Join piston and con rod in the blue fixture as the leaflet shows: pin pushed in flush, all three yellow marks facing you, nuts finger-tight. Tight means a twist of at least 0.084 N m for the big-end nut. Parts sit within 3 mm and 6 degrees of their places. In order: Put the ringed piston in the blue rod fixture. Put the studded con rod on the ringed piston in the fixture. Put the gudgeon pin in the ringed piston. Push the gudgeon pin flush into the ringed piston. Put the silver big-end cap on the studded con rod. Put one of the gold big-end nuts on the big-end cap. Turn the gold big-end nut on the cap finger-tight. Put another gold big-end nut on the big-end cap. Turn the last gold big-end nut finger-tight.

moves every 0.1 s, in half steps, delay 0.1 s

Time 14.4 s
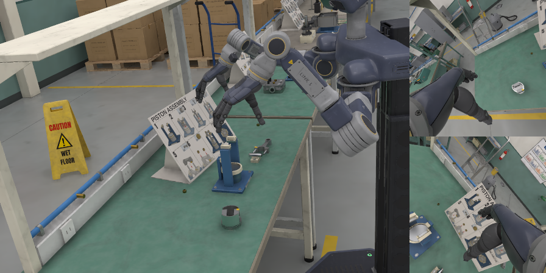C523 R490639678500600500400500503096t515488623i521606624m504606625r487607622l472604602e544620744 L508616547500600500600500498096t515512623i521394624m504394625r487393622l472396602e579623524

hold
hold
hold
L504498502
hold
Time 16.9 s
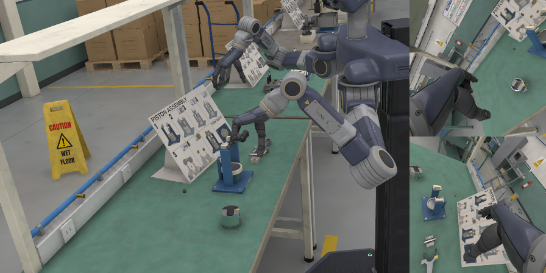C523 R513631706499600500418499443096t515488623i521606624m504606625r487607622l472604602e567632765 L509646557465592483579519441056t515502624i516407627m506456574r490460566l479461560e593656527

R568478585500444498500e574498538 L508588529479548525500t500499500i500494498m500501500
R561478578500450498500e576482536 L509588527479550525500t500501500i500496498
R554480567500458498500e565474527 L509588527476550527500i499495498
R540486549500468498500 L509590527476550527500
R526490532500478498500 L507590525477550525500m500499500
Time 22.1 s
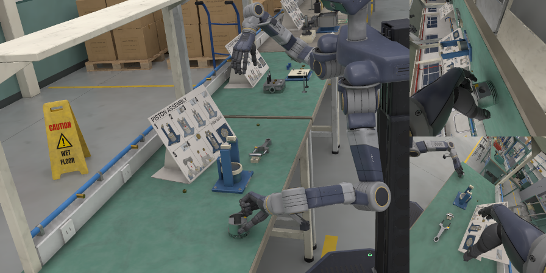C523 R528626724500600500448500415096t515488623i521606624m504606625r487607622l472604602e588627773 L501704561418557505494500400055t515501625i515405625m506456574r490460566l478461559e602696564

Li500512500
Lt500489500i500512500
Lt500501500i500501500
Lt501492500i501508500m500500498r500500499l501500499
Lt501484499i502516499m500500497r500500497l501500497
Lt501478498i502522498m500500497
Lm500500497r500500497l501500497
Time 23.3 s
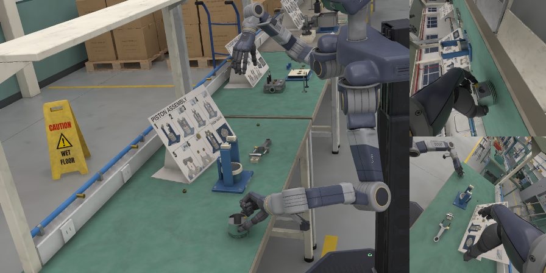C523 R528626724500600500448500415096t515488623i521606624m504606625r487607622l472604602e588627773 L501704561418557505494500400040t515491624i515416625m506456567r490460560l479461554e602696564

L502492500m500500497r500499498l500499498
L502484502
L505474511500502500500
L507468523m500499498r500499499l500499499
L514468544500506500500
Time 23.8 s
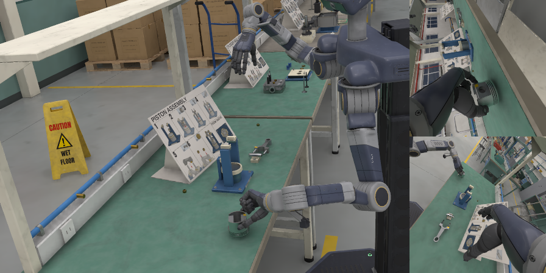C523 R528626724500600500448500415096t515488623i521606624m504606625r487607622l472604602e588627773 L501701563419558506493500400040t516491624i515416625m506456564r490460558l479459552e602695563

L521470569500508500500e508510519
L525474590500510500500t500477498r499499499e510514534
L529476605502512500500e508518545
L530478613502514500500e508518551
L532480615500514500500r500499499e506516549
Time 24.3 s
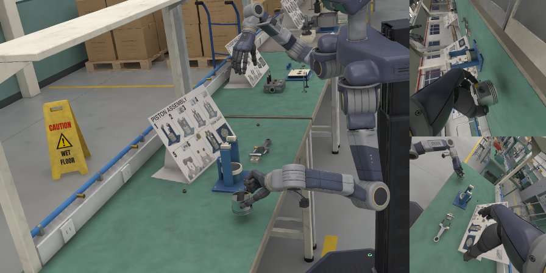C523 R528626724500600500448500415096t515488623i521606624m504606625r487607622l472604602e588627773 L508693589419558514483500401040t516492625i515417625m506455563r490458556l478459551e604699573

L532480613500512500500e506512547
L532478611500512500500
L530478611500514502500
L530480611502514502500
L529482601502512500500
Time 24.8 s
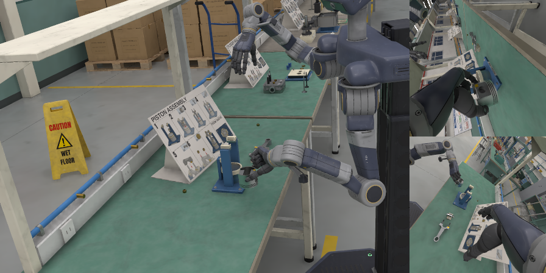C523 R528626725500600500448500415096t515488623i521606624m504606625r487607622l472604602e588627773 L515688617421557522473499404040t516491625i515417625m506455563r490457556l478459551e605702586

L525484588500510500500
L520486565500508500500
L515490540502506500500
L508494519
L503498504t499477497r500499500
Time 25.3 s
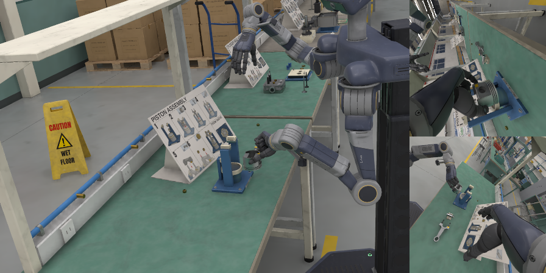C523 R528626725500600500448500415096t515488623i521606624m504606625r487607622l472604602e588627773 L520685636423558528466500406040t516491625i515417625m506455563r490457556l478459551e604702586

hold
hold
hold
L494500499
L488500502500500502500
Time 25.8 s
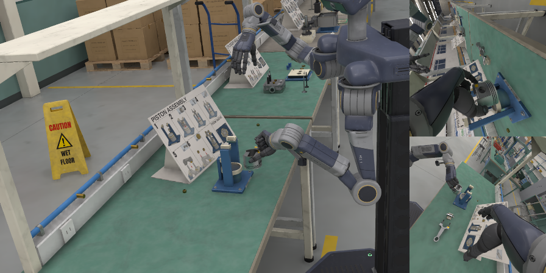C523 R528626725500600500448500415096t515488623i521606624m504606625r487607622l472604602e588627773 L520685636423557528466500406040t515491625i515416625m506455563r490457556l478459551e604702585

L477500505
L469502508499500504500e466488449
L462504511501502504500
L462504511501502504500
L466502512
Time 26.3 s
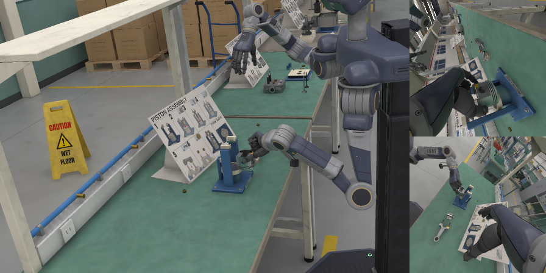C523 R528626725500600500448500415096t515488623i521606624m504606625r487607622l472604602e588627773 L512686639422556528465499406040t515491625i515416625m506455563r490457556l478459551e594699573

L473502509
L481502506
L490502503
L496502499
L500502500t500483498i502517498
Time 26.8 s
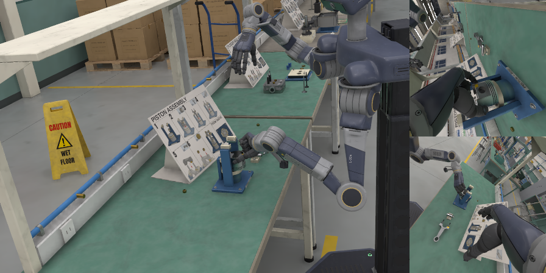C523 R528626725500600500448500415096t515488623i521606624m504606625r487607622l472604602e588627773 L505687641422555528465499406040t515491625i515416625m506455563r490457556l478459551e589697571

Lt500494500i501506500
Lt500501500i500499500
Lt500502500i499498500
L502500498t500503500i500497500
Lt500503500i500496500
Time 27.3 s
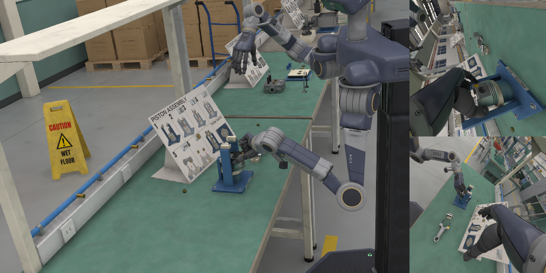C523 R528626725500600500448500415096t515488623i521606624m504606625r487607622l472604602e588627773 L505688641422555529465499406045t515494624i515414625m506455563r490457556l478459551e590697571

Lt500503500
Lt500501500m500501505r500500503l501502502
Li500499500m500502507r500502506l500502505
Lm500502508r500501504l500502505
Lm500500506r500502505l500500503
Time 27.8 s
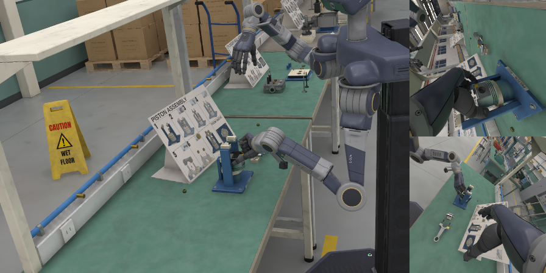C523 R528626725500600500448500415096t515488623i521606624m504606625r487607622l472604602e588627773 L505688641422555529465499406048t515497624i515411626m506457568r490458560l478461555e590697571

Lm500499504l501500502
Lm500499503r500502503
Lr500500502l500500502
L509500495r500500502l500500502
L515500494
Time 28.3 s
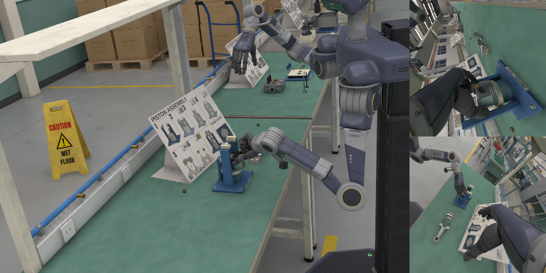C523 R528626725500600500448500415096t515488623i521606624m504606625r487607622l472604602e588627773 L506688641422555529465499406048t515496624i515410626m506456574r490460565l479461558e590697571

L523502491
L530504488500498498500t500497500i500503500
L532506486501498496500t500489500i500511500
L532508488t500489500i500511500
L526512489500500498500t500490500i500511500
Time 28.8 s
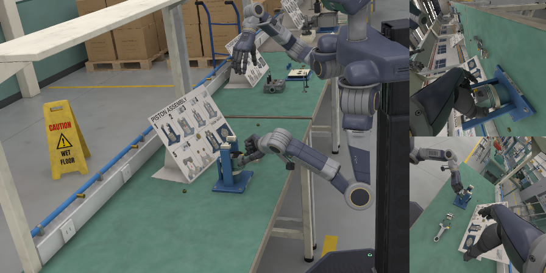C523 R528626725500600500448500415096t515488623i521606624m504606625r487607622l472604602e588627773 L512689639422556528466500406038t515490625i515417626m506456574r490460566l479461559e600701580

L517516492t500491500i500512500
L511516495498500498500t500491500i500513500
L506516497t500491500i500511500
L504512499t500490500
L504508499t501497499i501505499
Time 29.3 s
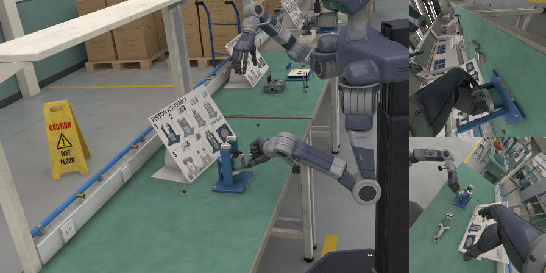C523 R528626725500600500448500415096t515488623i521606624m504606625r487607622l472604602e588627773 L515693637423557528466500406015t515476625i515435626m506456574r490460566l479461559e606702589

Lt501491498i502511497m500500498r500500498l500500499
Lt500499500i500502500m500501500r499500500l500500501
Lt500492498i500506498m500500499r500500499l500500499
Lt499501501i499496501m500500501r500500501l501500501
Lt500499500i500501500
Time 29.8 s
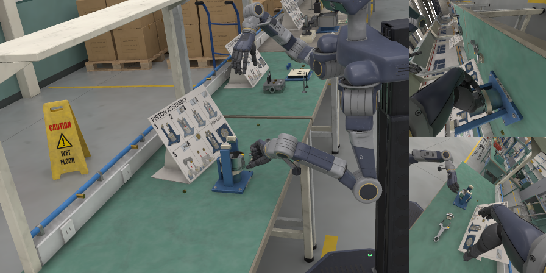C523 R528626725500600500448500415096t515488623i521606624m504606625r487607622l472604602e588627773 L516694637423557528466500406002t515467623i516443624m506457573r490460565l478461559e606702590

Lt501493498i501507498m500500498r500500499l501500499
Lt500498500i500500501m500500501r500500501l500500501
Lt501493499i501504499m500500499r500500498l500500499
L498500500t499504502i499493502m500500502r500500501l500500501
L494502501m500500501
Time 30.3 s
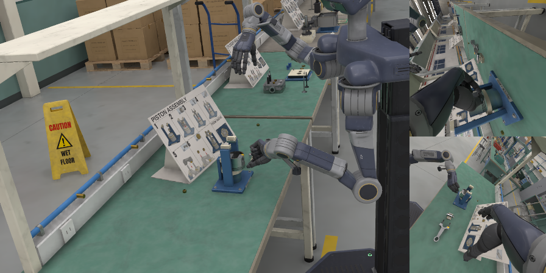C523 R528626725500600500448500415096t515488623i521606624m504606625r487607622l472604602e588627773 L515694638423557528466500406000t516463623i517445624m506456573r490460565l479461559e606702589

L492502501
L490502503
L488502502
L487502504
L487500504e480494467
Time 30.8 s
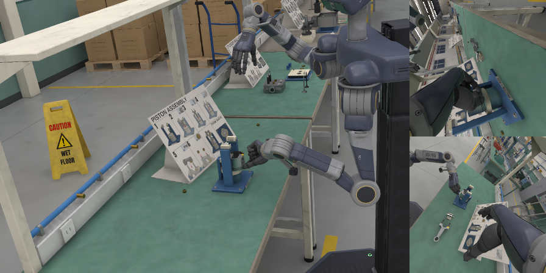C523 R528626725500600500448500415096t515488623i521606624m504606625r487607622l472604602e588627773 L512695639423558528466500406005t515468625i516439626m506456575r490460566l479461560e602701582

L488498502
L488498502
L490498503
L490498503
L490498503
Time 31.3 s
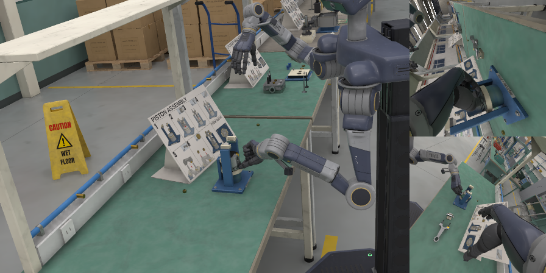C523 R528626725500600500448500415096t515488623i521606624m504606625r487607622l472604602e588627773 L508695640423558528466500406005t515468625i516439626m506456575r490460566l479461560e597700576

L492500503
L492500501
L490500501t498498499i499499500
L492500501
L496500498t497497499
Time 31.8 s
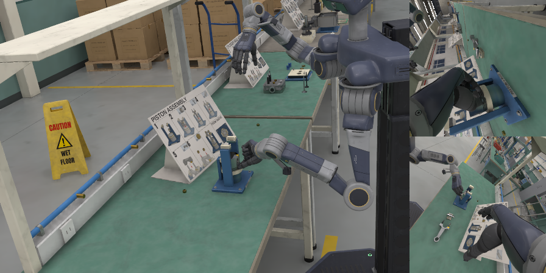C523 R528626724500600500448500415096t515488623i521606624m504606625r487607622l472604602e588627773 L508694640424558528465500406006t517469625i516439625m506456575r490460566l479461560e595699575

L504498497
L515494494
L523494491i499500500
L527492491
L523492491t501501500i500501500
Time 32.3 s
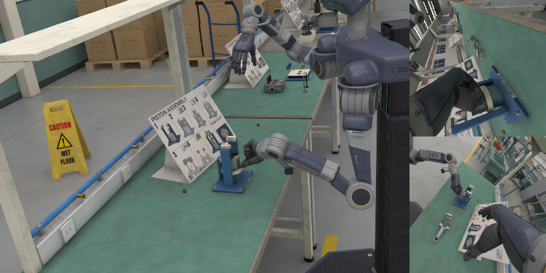C523 R528627725500600500448500415096t515488623i521606624m504606625r487607622l472604602e588627773 L511694639423557528466500406004t514467624i515438626m506456575r490460566l479461560e601701580

L517496492
L511498495
hold
hold
hold
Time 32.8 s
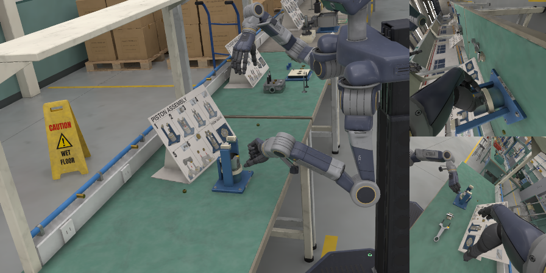C523 R528626725500600500448500415096t515488623i521606624m504606625r487607622l472604602e588627773 L514693638423557528466500406005t515468624i515439626m506456575r490460566l479461560e603702583

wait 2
Rm500499500
Ri498500500m500485500r500492501l500499501
Ri496500500m500453485r500462496l502480507
Ri495500500m501445465r502437471l505448498
Rm502460454r502448450l507438471
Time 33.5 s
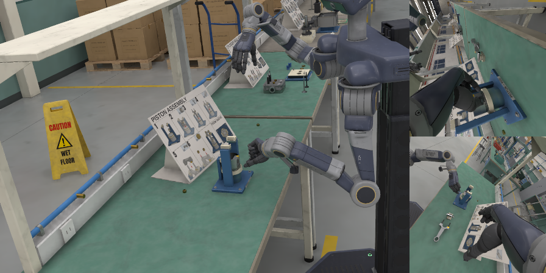C523 R528626725500600500448500415076t515488623i517605624m505552600r488551605l475564606e588627773 L514693638423558528466500406005t515468624i515439626m506456575r490460566l479461560e603702583

Ri498500500m502484465r502475452l505460452
Rr501496474l502488464
Rl500501483
hold
R503504494500496500500t500508501i500492501r500500499l500500497e502502502 L506498497
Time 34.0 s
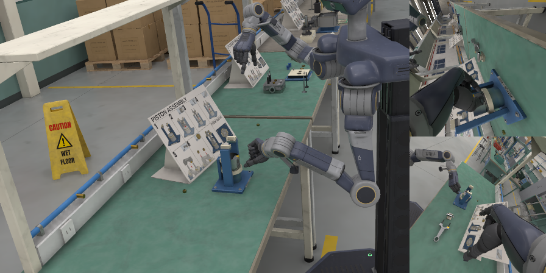C523 R528627725500600500448500414071t515488623i515605624m506544575r490540567l478539561e588627773 L514693638423558528466500406005t515468624i515439626m506456575r490460566l479461560e603702583

R503516492500488500500t500512501i500489501e508500503 L513494494
R506534487500476500500t500508501i500492501e502508500 L520484488500498498500
R507552481500464500500t500505500i500496500e496526499 L525472479501496494500
R505570476500452500500e490528497 L527458465502492488500
R506582472500444500500e483536494 L522444450502486482500e465482425
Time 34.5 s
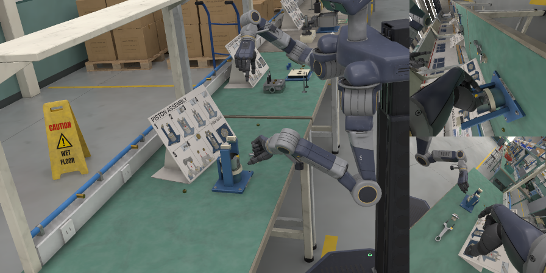C523 R528638721500600500473500404054t515500624i515594625m506544575r490540566l478539560e588631773 L519687634425561526469502405005t515468624i515439626m506456575r490460566l479461560e603701583

R508586469500442500500e477532491 L516432438503478474500
R508588469500440500500e477522491 L511422427502474466500
R508586469500440502500e475506491 L506414422503472464500
R508588471500440502500e473508490 L504414422505470464500
R508588473500440500500e465508487 L504414424505470462500
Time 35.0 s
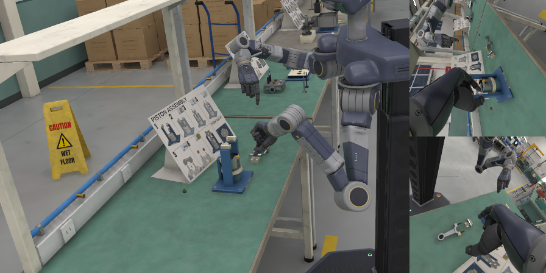C523 R530665712500600500534500406053t515500624i515593625m506544575r490540566l478539560e582637771 L522664612444582510497510401005t515468624i515439626m506456575r490460566l479461560e583686553

R508586473500440500500e454514480 L502414422503470462500
R508586471500440500500e452508478 L502414420503470462500e455396428
R508588471500440502500e451504476 L502416420505468462500e484384423
R507582475500444502500e451510472 L502416420503468462500e513366417
R507574477500450500500e453504472 L502416418503470462500e531358427
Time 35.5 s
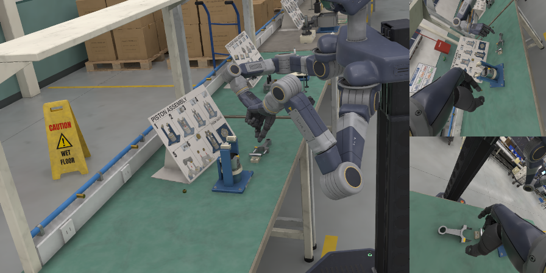C523 R532688705500600500578500438053t515500624i515593625m506544575r490540566l478539560e569639765 L523642590475597500529508405005t515468624i515439626m506456575r490460566l479461560e575656532

R507560481500460500500e459496475 L504420424503472464500e537366446
R504542486500470502500e470500480 L502430434502474468500e539382465
R503524494500482502500 L501446448501480476500e529408481
R502508498 L501460462502486484500e519438490
L503476478501492490500e510464497
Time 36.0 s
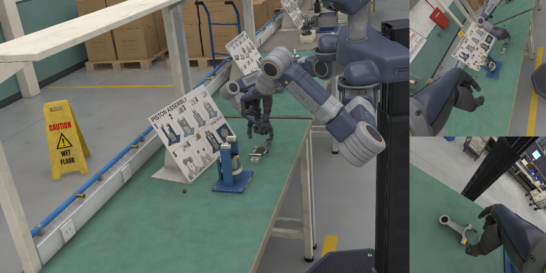C523 R532697703500600500589500454053t515500624i515593625m506544575r490540566l478539560e563640761 L524627575499600500547501412005t515468624i515439626m506456575r490460566l479461560e584627523

Le502482500
hold
hold
hold
hold
hold
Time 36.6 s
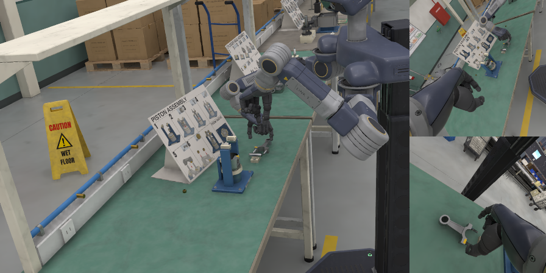C523 R532697703500600500589500454053t515500624i515593625m506544575r490540566l478539560e563640761 L524626574500600500548500412005t515468624i515439626m506456575r490460566l479461560e584625523

hold
R502500502
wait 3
R502508500
R502516500
R502524500
R502532500
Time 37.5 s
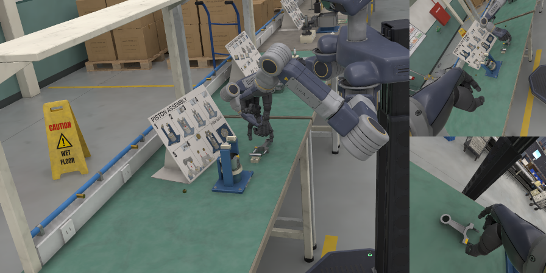C523 R532700703500600500589500454053t515500624i515593625m506544575r490540566l478539560e563642761 L524626574500600500548500412005t515468624i515439626m506456575r490460566l479461560e584625523

R502538500e497512494
R502536500
R502532500
R502526500
R502516502
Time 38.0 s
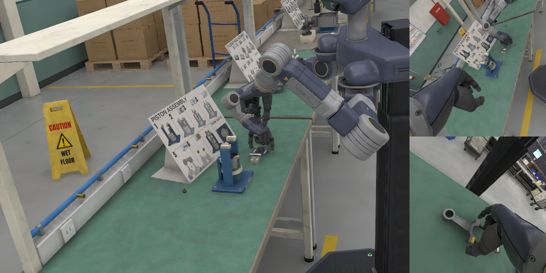C523 R532709703500600500589500454053t515500624i515593625m506544575r490540566l478539560e563646760 L524626574500600500548500412005t515468624i515439626m506456575r490460566l479461560e585625523

R502510502
R502504500
hold
Rt500505500i500494500
Rt500513500i500487500
